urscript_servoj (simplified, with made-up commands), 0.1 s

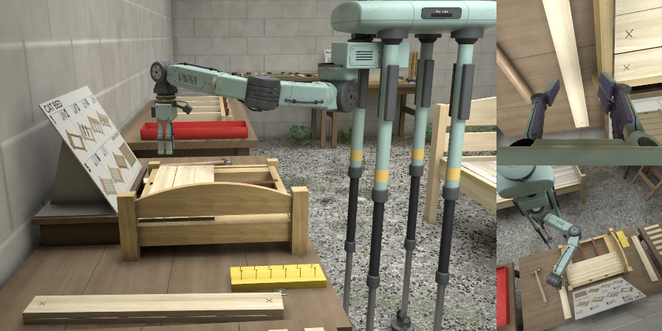R joints -45 96 84 86 -95 -97 -32, 795 23 134, 0 1 -100, 17 99 1, 68. Torso joints 595. Base. Camera 647 1587 489, -7 -96 -26, -100 8 -1
servoj([-0.7893, 1.6757, 1.4607, 1.4974, -1.6571, -1.6934, -0.5521])
rq_move(112)
set_torso([0.595])
set_base([0.000, 0.000, 0.0000])

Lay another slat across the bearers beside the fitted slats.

servoj([-0.7443, 1.6424, 1.4833, 1.4785, -1.6290, -1.6632, -0.6956])
set_base([0.000, 0.000, -0.0003])
